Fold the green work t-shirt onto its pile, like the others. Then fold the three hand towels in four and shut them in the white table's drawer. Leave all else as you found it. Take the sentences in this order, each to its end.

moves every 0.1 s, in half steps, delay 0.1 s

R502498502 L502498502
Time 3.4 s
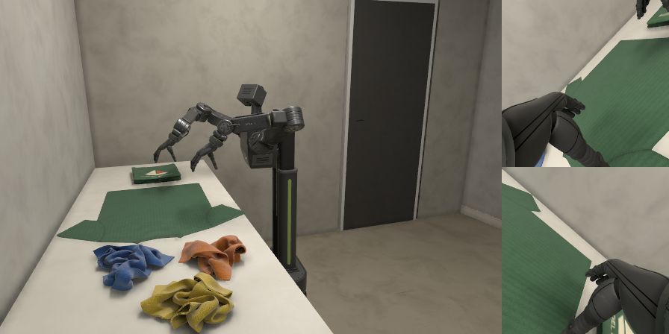C514 R385601698500600500402500481081t513490603i518589604m503590605r489590602l476588586e426545776 L448593619500600500598500518080t513510603i518411604m503410605r489410602l476412586e545542630

B498502500
B492507502
R502498502 B485515503
B477523505
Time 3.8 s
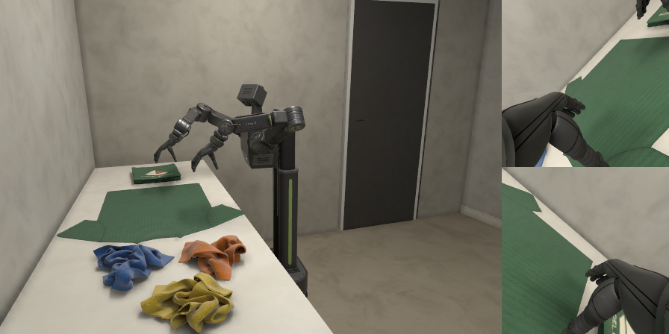C514 R387601697501600500402501481081t513490603i518589604m503590605r489590602l476588586e427545775 L450593618501600500598499519080t513510603i518411604m503410605r489410602l476412586e547542629

B470529506
B463535507
B459540508
B455543509
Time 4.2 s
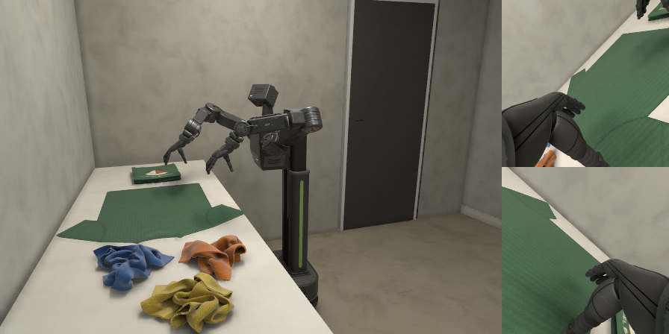C514 R404601683500600500402500479081t513490603i518589604m503590605r489590602l476588586e441545764 L469593606500600500598500520080t513510603i518411604m503410605r489410602l476412586e563542621

B452545510
B450547510
B450548510
L501498504 B452547510
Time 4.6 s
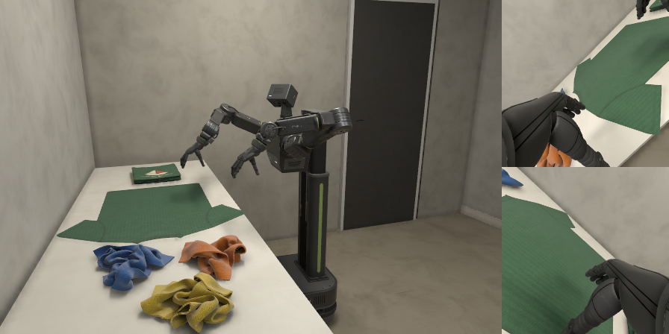C514 R430601665500600500403500477081t513490603i518589604m503590605r489590602l476588586e463545747 L497593589500600500597500523080t513510603i518411604m503410605r489410602l476412586e590542607

B455544510
R499500504 B458540509
B462535508
B468530506
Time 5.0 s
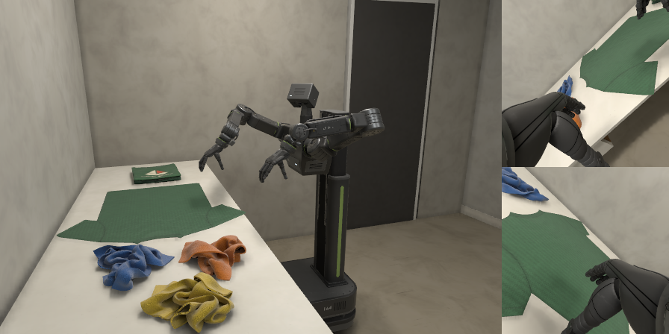C514 R455601647500600500403500474081t513490603i518589604m503590605r489590602l476588586e486545731 L523593574500600500597500526080t513510603i518411604m503410605r489410602l476412586e616542594

B475524505
B483517504
B491510502
hold
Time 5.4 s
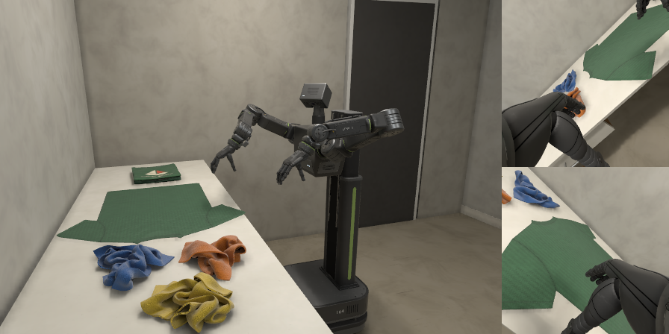C514 R468601639500600500404500472081t513490603i518589604m503590605r489590602l476588586e499545722 L537593567500600500596500527080t513510603i518411604m503410605r489410602l476412586e632542587

hold
hold
hold
hold
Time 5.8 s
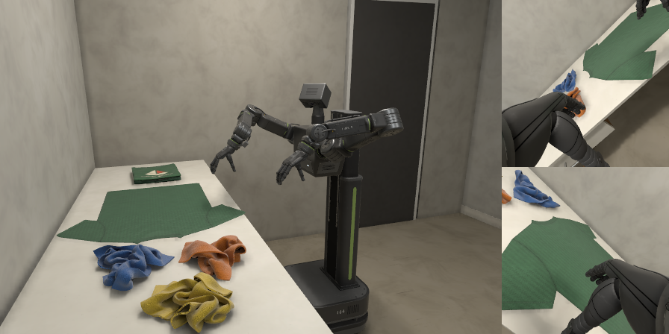C514 R467601640500600500404500473081t513490603i518589604m503590605r489590602l476588586e500545721 L537593567500600500596499527080t513510603i518411604m503410605r489410602l476412586e632542586

hold
hold
hold
B502500500
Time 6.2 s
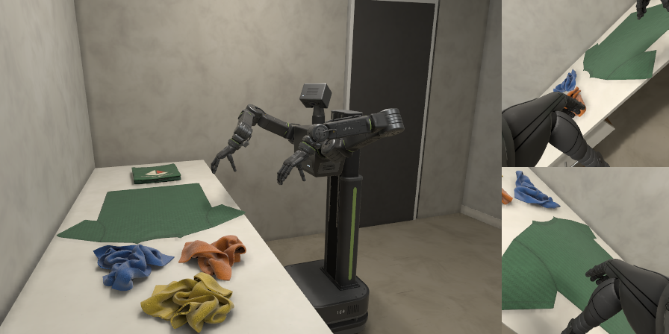C514 R467601639500600500404500472081t513490603i518589604m503590605r489590602l476588586e500545721 L537593567500600500596500527080t513510603i518411604m503410605r489410602l476412586e633542586

B508498500
B518495501
B529493501
B538491501
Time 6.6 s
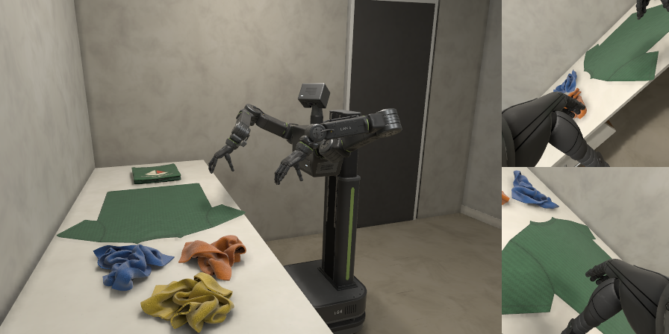C514 R463601639500600500404500472081t513490603i518589604m503590605r489590602l476588586e497545721 L533593566500600500596500528080t513510603i518411604m503410605r489410602l476412586e629542586

B546489501
B552487502
B556486502
B558486502
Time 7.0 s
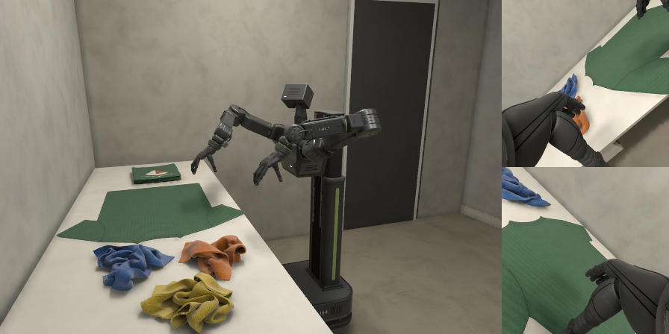C514 R442601637500600500404500472081t513490603i518589604m503590605r489590602l476588586e477545720 L512593565500600500596500528080t513510603i518411604m503410605r489410602l476412586e610542585

B559486501
B558486501
B555486502
B550487502
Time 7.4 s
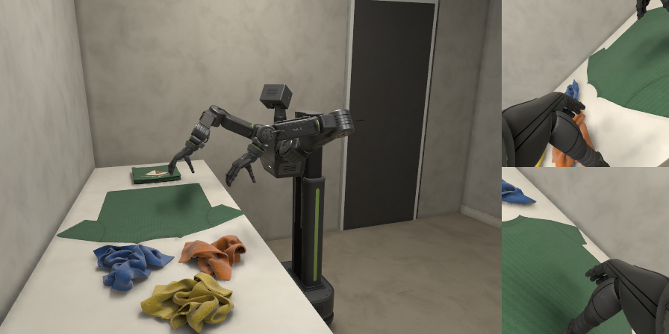C514 R419601636500600500404500472081t513490603i518589604m503590605r489590602l476588586e452545718 L489593564500600500596500528080t513510603i518411604m503410605r489410602l476412586e585542584

R505496503 B543489501
B535492501
B526494501
B516496500
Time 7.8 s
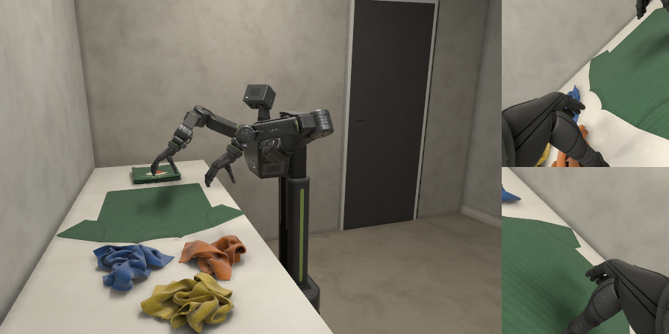C514 R398601634500600500404500471081t513490603i518589604m503590605r489590602l476588586e432545717 L469593563500600500596499529080t513510603i518411604m503410605r489410602l476412586e567542584

hold
hold
hold
hold
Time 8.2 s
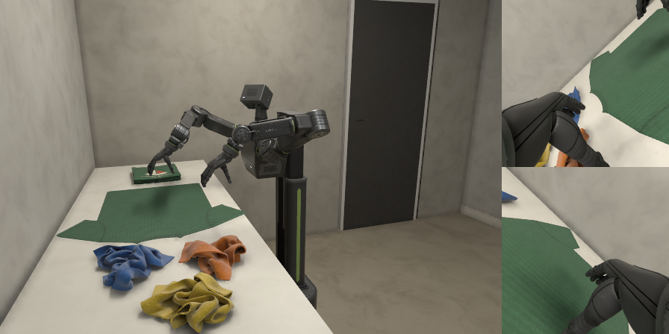C514 R396601634500600500404500471081t513490603i518589604m503590605r489590602l476588586e428545717 L467593563500600500596500529080t513510603i518411604m503410605r489410602l476412586e562542584

hold
hold
hold
hold
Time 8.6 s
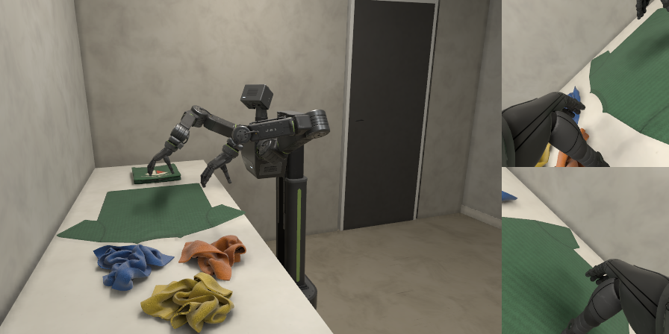C514 R396601634500600500404500471081t513490603i518589604m503590605r489590602l476588586e428545716 L466593563500600500596500529080t513510603i518411604m503410605r489410602l476412586e562542583

hold
R500492502e500494498 L500490502e498494498
R500480502e500482498 L500480502e498482498
R500464502e500466498 L500464502e498466498
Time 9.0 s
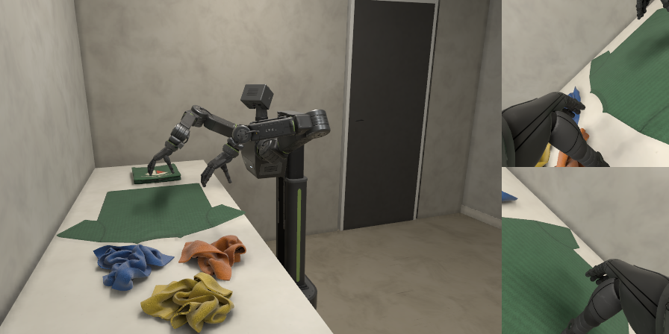C514 R396601634500600500404500471081t513490603i518589604m503590605r489590602l476588586e428545716 L467592563500600500596500529080t513510603i518411604m503410605r489410602l476412586e562542584

R503448504e500454498 L503448504e498454498
R503436504e502446498 L503434504e498448498
R503434504e502444498 L503434504e498446498
R500438502e502446498 L500438502e498446498
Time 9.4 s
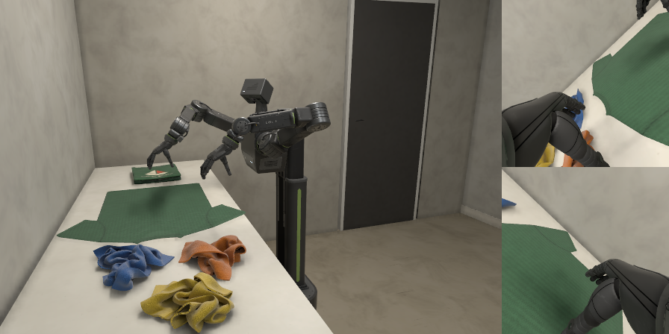C514 R396592634500600500404500471081t513490603i518589604m503590605r489590602l476588586e428538716 L467584563500600500596500529080t513510603i518411604m503410605r489410602l476412586e562535584

R500442502e500448498 L500442502e498448498
R500448502e500450498 L500446502e498448498
R503448504e500450498 L501446504e498450498
R503450504e500450498 L503450504e498450498
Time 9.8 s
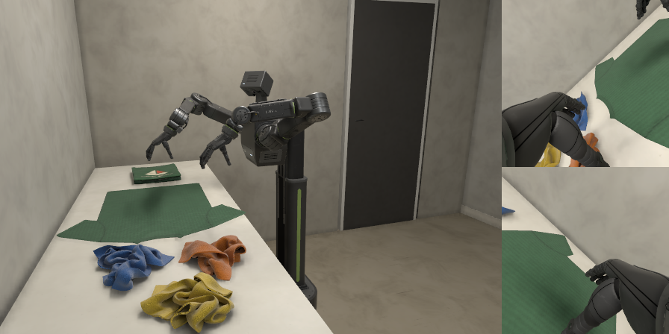C514 R396583634500600500404500471081t513490603i518589604m503590605r489590602l476588586e428529716 L467574563500600500596500529080t513510603i518411604m503410605r489410602l476412586e562526584

R503448504e500450498 L503448504e498450498
R501448504e500450498 L502448502e498450498
R500448502e500450498 L500448502e497450496
R500444502e500448498 L500444502e497448496
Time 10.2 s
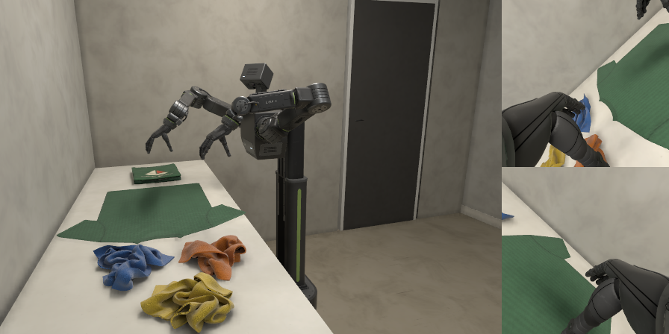C514 R396574634500600500404500471081t513490603i518589604m503590605r489590602l476588586e428520717 L467566563500600500596500529080t513510603i518411604m503410605r489410602l476412586e562518584

R502444502e499446496 L501444504e498446498
R503444504e500446498 L503442504e498446498
R503450504e500448498 L503448504e498446498
R501460504e497454496 L503460504e497450496
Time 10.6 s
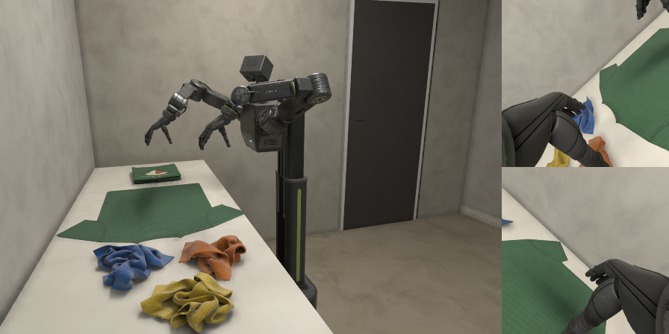C514 R396565634500600500404500471081t513490603i518589604m503590605r489590602l476588586e428511716 L467557563500600500596500529080t513510603i518411604m503410605r489410602l476412586e562509584

R501474504 L501476504e497466496
hold
hold
L502496502
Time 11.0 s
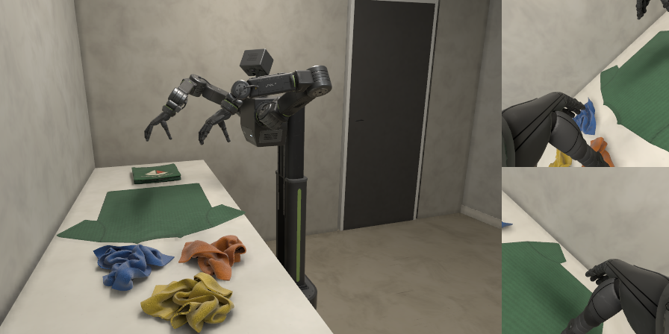C514 R396561634500600500404500471081t513490603i518589604m503590605r489590602l476588586e428505716 L467553563500600500596500529080t513510603i518411604m503410605r489410602l476412586e562502583

hold
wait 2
R502496502 L501496504
R502486502e501488496 L501484504e498486498
R502468502e499472496 L501468504e498468498
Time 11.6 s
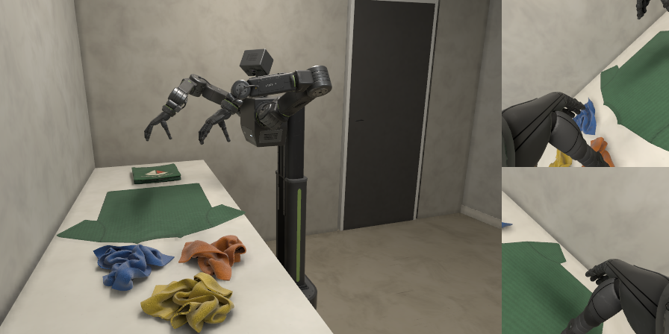C514 R396561634500600500404500471081t513490603i518589604m503590605r489590602l476588586e428505717 L467553563500600500596500529080t513510603i518411604m503410605r489410602l476412586e562502583

R501450504e500454498 L502450502e498452498
R501440504e500446498 L503440504e498446498
R503442504e500446498 L503440504e498446498
R503452504e499454496 L503452504e497452496
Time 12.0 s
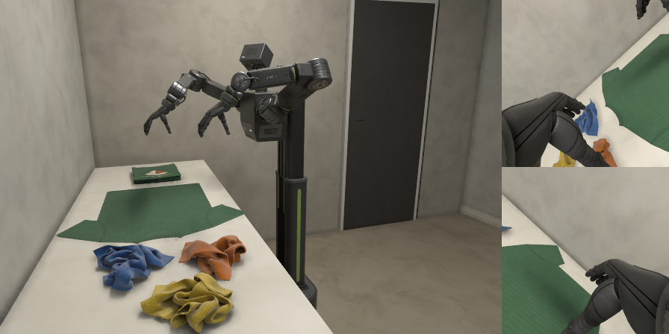C514 R396553634500600500404500471081t513490603i518589604m503590605r489590602l476588586e428499717 L467545563500600500596500529080t513510603i518411604m503410605r489410602l476412586e562496584

Re499472496 L500472502
hold
R500496502
hold
